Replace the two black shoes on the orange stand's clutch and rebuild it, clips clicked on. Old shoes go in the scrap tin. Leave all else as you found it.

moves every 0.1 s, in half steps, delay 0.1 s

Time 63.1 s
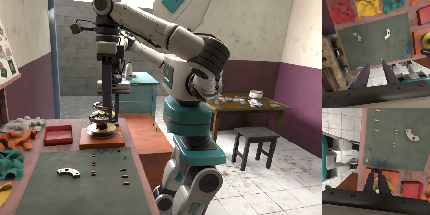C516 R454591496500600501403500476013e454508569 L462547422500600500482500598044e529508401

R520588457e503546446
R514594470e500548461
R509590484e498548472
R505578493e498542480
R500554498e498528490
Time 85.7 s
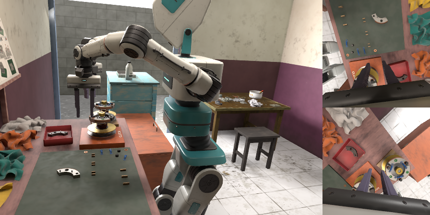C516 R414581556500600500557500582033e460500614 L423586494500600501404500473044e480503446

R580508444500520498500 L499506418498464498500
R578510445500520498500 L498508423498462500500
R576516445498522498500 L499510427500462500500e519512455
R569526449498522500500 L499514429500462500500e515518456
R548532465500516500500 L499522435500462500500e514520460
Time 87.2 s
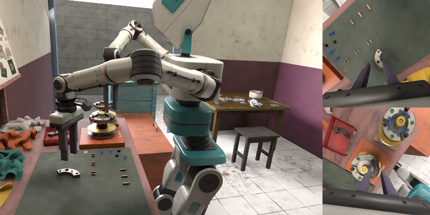C516 R443589535500600500578500562033e462492602 L423609447500600500479500402044e489520419

L500546498500486500500
L500540500
L500534500
L500520500
hold
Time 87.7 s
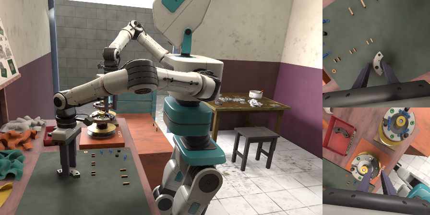C516 R443589535500600500578500562033e462492602 L423622446501600500491500400044e487526419

R500500500
hold
R500502500
R500510498
R500520498500502500500
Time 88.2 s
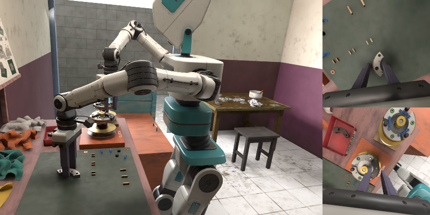C516 R443589535500600500578500562033e462492602 L423623446500600500491500400044e487526419

R500526498
R500528500
R500524500
R500518500
R500512500
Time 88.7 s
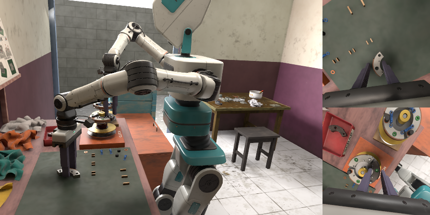C516 R443596535500600500579500562033e460495600 L423623446500600500491500400044e487526419

R500506500
hold
hold
R498500500500500500467 L500500500500500500460
L500500500500500500460
L500500500500500500460
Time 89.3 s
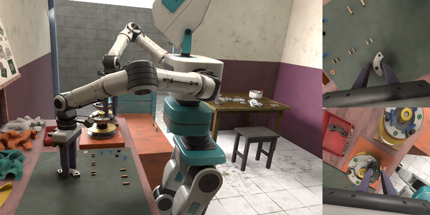C516 R443597535500600500579500562033e459495600 L423623446500600500491500400042e487526419

L500500500500500500468
hold
hold
hold
R500500500
hold
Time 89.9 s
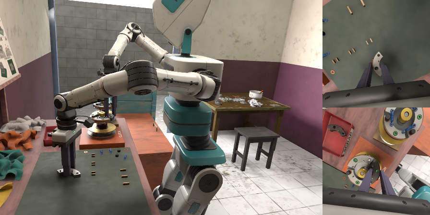C516 R443597535500600500579500562027e459495600 L423623446500600500491500400028e487526419

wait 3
R500482500 L500476500500504500500
R500464500 L500448502500508500500
R496454499500496502500 L500418502500520502500
R487456497500488502500 L503402505500532500500
R463468489498478502500 L506398507500538500500
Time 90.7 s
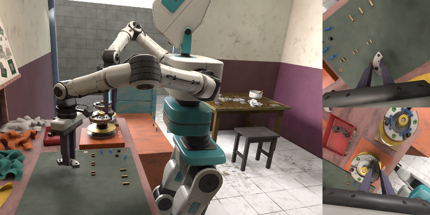C516 R442590535500600500577500564027e461494601 L423610447499600500480500402028e489522418

R441480484498470502500 L506406511500538500500e515458503
R427488483498464502500 L512414518500538498500
R423494482499462504500 L520422526500538498500
R420496480499462504500 L529438539500538500500
R418498479499462504500 L538456553500538500500
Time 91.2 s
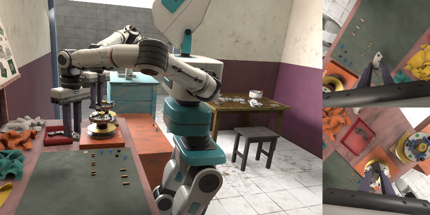C516 R425586531498600499554502584027e457499598 L427586452499600500446500416028e494511418

R418500479499462506500 L547478568500536498500
R418502480499464506500 L550498573500536498500
R422506480499464506500 L539512557502530500500
R428512480499462506500 L524516536502520500500
R435520481501462506500 L512512516
